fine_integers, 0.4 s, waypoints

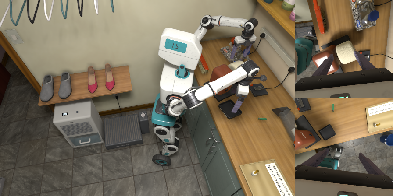R 387 -210 347, 0 0 -100, 0 -100 0, 128. L 443 258 279, 0 0 -100, 91 41 0, 88. Base. Camera 104 -977 1310, -17 57 -80, 97 23 -5
38675,-21034,34684,-31405,-5,11,12800,44339,25761,27894,17035,26342,-31,8800,0,0,0

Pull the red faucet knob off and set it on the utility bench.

38645,-21046,34682,-31415,-5,8,12800,44857,39555,24335,14879,27721,-63,7830,-1,1,2
